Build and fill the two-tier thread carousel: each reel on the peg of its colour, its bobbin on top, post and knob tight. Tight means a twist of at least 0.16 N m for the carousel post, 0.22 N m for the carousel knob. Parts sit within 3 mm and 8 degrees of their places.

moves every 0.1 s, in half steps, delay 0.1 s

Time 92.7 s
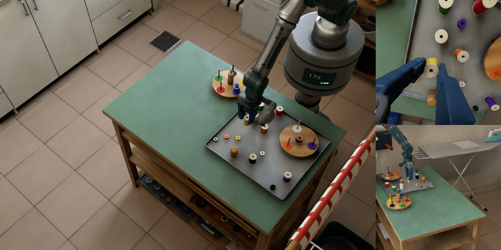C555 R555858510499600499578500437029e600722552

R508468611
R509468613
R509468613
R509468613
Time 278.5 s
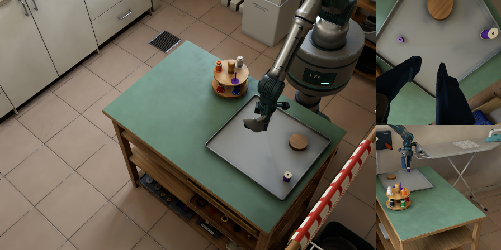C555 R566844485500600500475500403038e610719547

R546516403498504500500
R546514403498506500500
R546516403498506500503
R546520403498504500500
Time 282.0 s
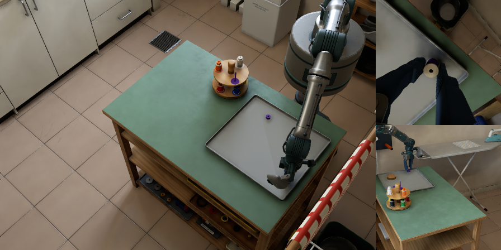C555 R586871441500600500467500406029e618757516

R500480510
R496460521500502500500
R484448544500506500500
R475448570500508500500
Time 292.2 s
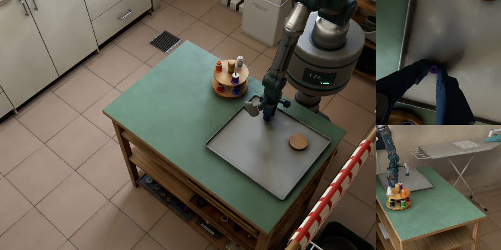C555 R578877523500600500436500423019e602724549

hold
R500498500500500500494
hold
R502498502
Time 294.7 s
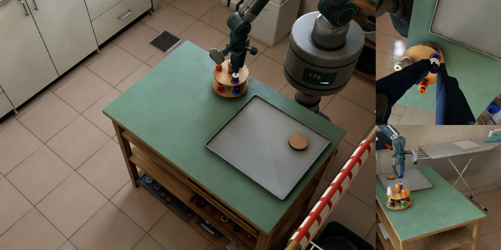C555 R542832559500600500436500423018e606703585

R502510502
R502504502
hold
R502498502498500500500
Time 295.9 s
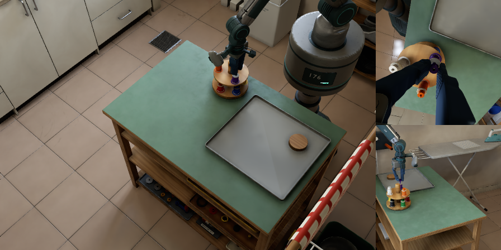C555 R542837560500600500436500423018e603705585

R502518502
R502514500
R502508502
R502506502
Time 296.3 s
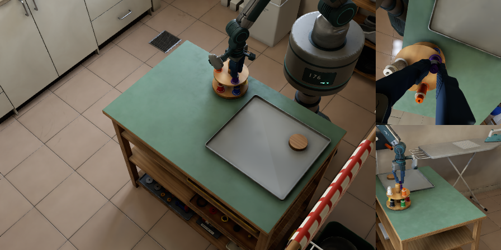C555 R542841560500600500436500423018e600706584

hold
hold
R502500502500500500510
R502500502500500500508
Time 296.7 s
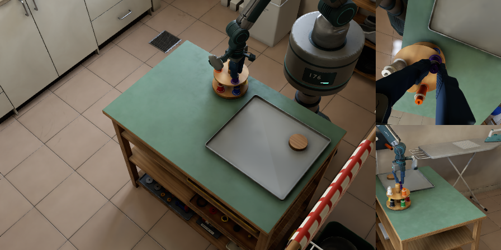C555 R542842560500600500436500423018e600707583

hold
hold
hold
hold
R502498500
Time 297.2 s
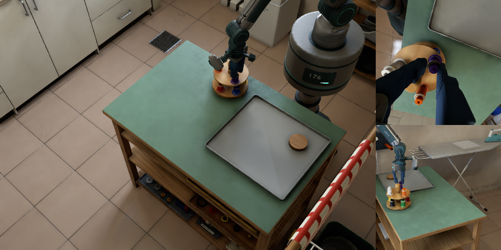C555 R542842560500600500436500423026e600707583

R502494500
R502478500
R502460502500500500509
R504438501
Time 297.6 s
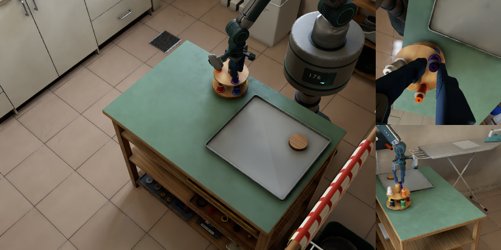C555 R541839559500600500436500423026e601706584

R509424504500500500523
R525418511
R543424520500500500512
R562442526
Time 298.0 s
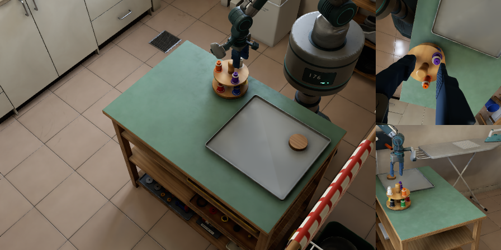C555 R545824561500600500436500423054e610700587

R573460530500500500506
R567476527
R556484523
R538490517
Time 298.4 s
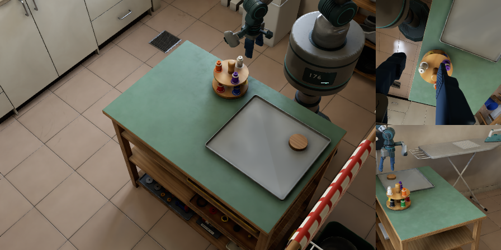C555 R558817566499600500436499423068e626693594

R522494510
R511496504
R507498503500500498503
hold
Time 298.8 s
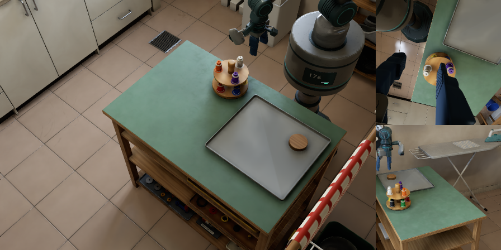C555 R562816568500600500436499423068e630691596

hold
hold
hold
hold
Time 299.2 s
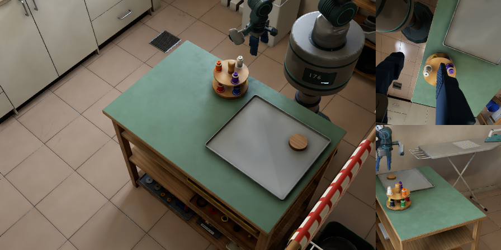C555 R562816568500600499436500423071e630691596

hold
hold
hold
hold
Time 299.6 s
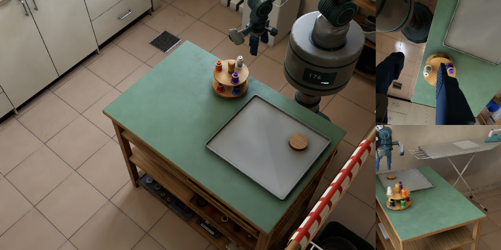C555 R562816568500600500436500423071e630691596

done
